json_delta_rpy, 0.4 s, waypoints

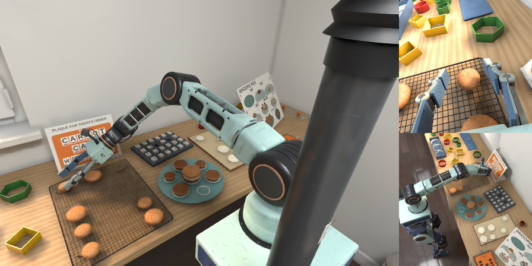R 654 346 56, 1 85 -53, 100 -1 1, 67. Base. Camera -157 360 647, 69 -53 -50, -59 -80 3

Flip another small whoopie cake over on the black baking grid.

{"arm": {"position": {"x": 0.0, "y": -0.1, "z": -21.2}}, "base": {"forward": 0.0, "left": -0.1, "turn_left": 0.0}}
